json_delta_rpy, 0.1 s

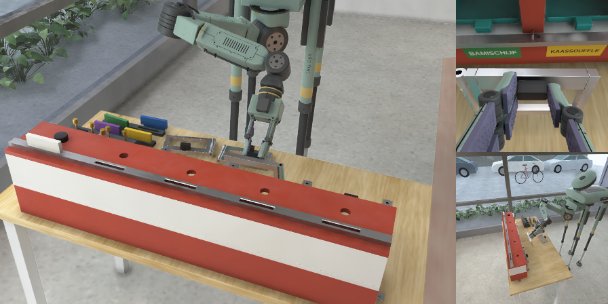R 764 106 923, 74 -3 -67, -7 -100 -3, 32. Base. Camera 1853 359 1679, -79 -24 -56, -30 95 2

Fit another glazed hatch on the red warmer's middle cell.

{"arm": {"position": {"x": 7.9, "y": -22.4, "z": 6.7}, "rotation": {"roll": -1.0, "pitch": -4.8, "yaw": 0.2}, "grip": 0.18}}
